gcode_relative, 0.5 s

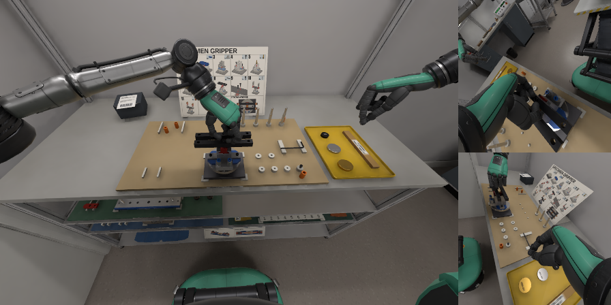R 475 -398 203, -24 24 -94, 71 70 0, 0, tips 10 47 123, 22 47 123, 6 44 68, -10 41 60, -22 40 54. L 465 -9 150, 0 0 -100, 46 89 0, 5, tips 18 -33 106, 18 -61 108, 6 -43 73, -10 -40 64, -22 -40 58. Base. Head -3 40. Camera 147 -5 457, 67 -4 -74, -5 -100 1

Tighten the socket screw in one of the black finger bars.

T1 G91 G1 X0.0 Y0.0 Z0.0 A0.0 B0.0 C0.0 S0.4
T2 G91 G1 X-0.6 Y2.6 Z0.2 A-0.1 B-0.2 C46.8 S4.8
T2 M100 (middle) 0.3 0.3 1.3
T2 M100 (ring) 0.0 -0.1 1.0
T2 M100 (little) -0.4 1.1 0.6
